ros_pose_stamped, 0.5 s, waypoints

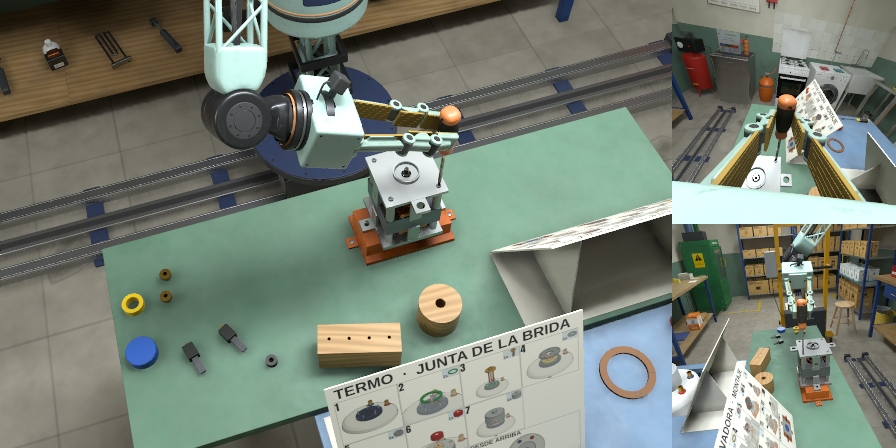R 851 -20 361, 6 92 -39, 100 -6 2, 33. Base. Camera 1534 -377 1286, -52 14 -85, 30 95 -3
pose: {position: {x: 0.8507, y: -0.0202, z: 0.3612}, orientation: {x: -0.602, y: -0.576, z: -0.407, w: 0.374}}
gripper: {position: 0.0331}
base: {forward: 0.0000, left: 0.0000, turn_left: 0.000}

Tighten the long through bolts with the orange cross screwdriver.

pose: {position: {x: 0.8495, y: -0.0200, z: 0.3577}, orientation: {x: -0.628, y: -0.548, z: -0.426, w: 0.351}}
gripper: {position: 0.0006}
base: {forward: 0.0000, left: 0.0002, turn_left: 0.000}
